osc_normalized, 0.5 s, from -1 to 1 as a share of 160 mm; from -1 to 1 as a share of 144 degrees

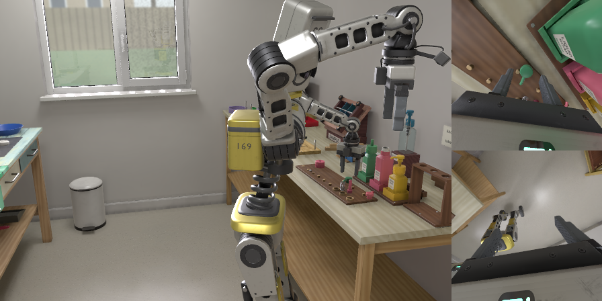R 302 -354 1331, 0 0 -100, 0 -100 0, 110. L 316 502 913, 0 0 -100, 86 -50 0, 54. Base. Camera 105 -1325 1534, -18 94 -28, 98 18 -1

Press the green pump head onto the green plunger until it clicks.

[0.000, 0.000, 0.000, 0.000, 0.000, 0.000, -1.00, -0.004, -0.003, -0.158, 0.000, 0.000, 0.000, 0.16, 0.000, 0.000, 0.000]
